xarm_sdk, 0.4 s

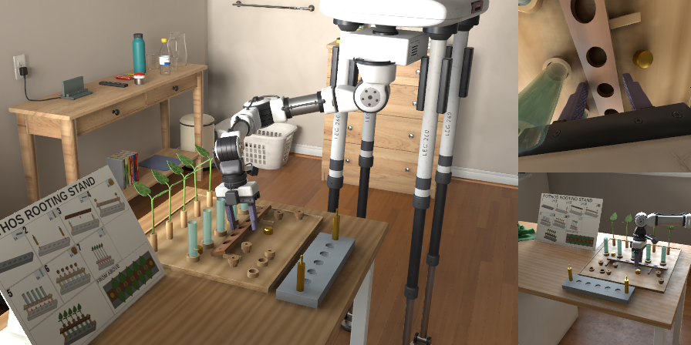R 708 -163 28, -4 20 -98, -16 97 20, 55. Base. Camera 2021 689 775, -80 -49 -35, -53 85 2
arm.set_servo_cartesian([707.8, -163.1, 28.4, 168.3, -0.1, -170.3])
arm.set_gripper_position(427)
base.move(0.0, 0.0, 0.0)

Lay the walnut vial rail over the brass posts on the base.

arm.set_servo_cartesian([707.8, -163.1, 28.5, 168.4, -0.2, -170.3])
arm.set_gripper_position(263)
base.move(0.1, 0.0, 0.0)
